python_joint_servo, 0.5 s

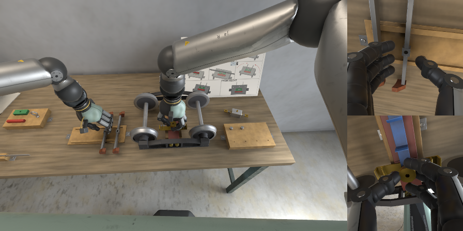R joints 107 3 -122 96 -58 14 -84, 491 17 118, 0 1 -100, -7 -100 -1, 20, tips 0 -16 144, 23 7 143, 0 22 147, -23 6 143. L joints 92 58 -112 101 -65 2 47, 500 322 63, 1 -12 -99, -7 99 -12, 32, tips 0 25 145, 23 -24 146, 0 -24 147, -23 -24 146. Torso joints 812. Base. Head 1 54. Camera 128 5 679, 58 1 -81, 2 -100 0
right.servo_j([1.870, 0.054, -2.122, 1.668, -1.004, 0.246, -1.471])
right.gripper.move(0.020)
right.move_thumb(0.000, -0.016, 0.144)
right.move_index(0.023, 0.007, 0.143)
right.move_middle(0.000, 0.022, 0.147)
right.move_ring(-0.023, 0.006, 0.143)
left.servo_j([1.605, 1.005, -1.957, 1.765, -1.131, 0.029, 0.817])
left.gripper.move(0.032)
left.move_thumb(0.000, 0.025, 0.145)
left.move_index(0.023, -0.024, 0.146)
left.move_middle(0.000, -0.024, 0.147)
left.move_ring(-0.023, -0.024, 0.146)
torso.move(0.812)
base.move(0.000, 0.000, 0.000)
head.move(0.022, 0.944)

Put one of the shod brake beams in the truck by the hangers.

right.servo_j([1.762, 0.105, -1.978, 1.630, -1.165, 0.168, -0.383])
right.gripper.move(0.005)
right.move_thumb(0.000, -0.008, 0.141)
right.move_index(0.023, 0.011, 0.145)
right.move_middle(0.000, 0.011, 0.144)
right.move_ring(-0.023, 0.010, 0.145)
left.servo_j([1.606, 1.005, -1.956, 1.768, -1.132, 0.028, 0.819])
head.move(0.023, 0.943)
